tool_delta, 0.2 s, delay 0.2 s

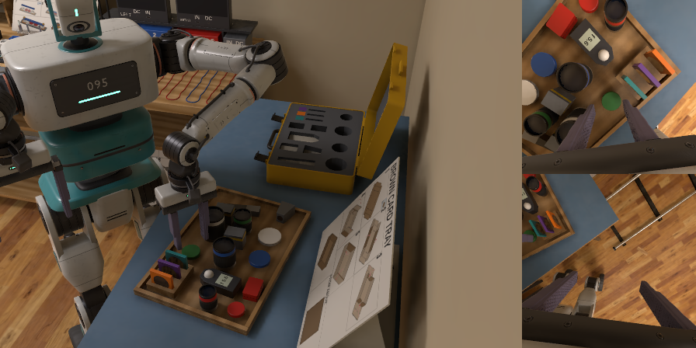R -459 715 789, 0 100 0, -84 0 -54, 128. L -165 877 911, 0 100 1, -87 0 -50, 57. Base. Camera 934, 0 60 80, 100 0 0

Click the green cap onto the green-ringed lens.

L504506525499501501500 B500500500
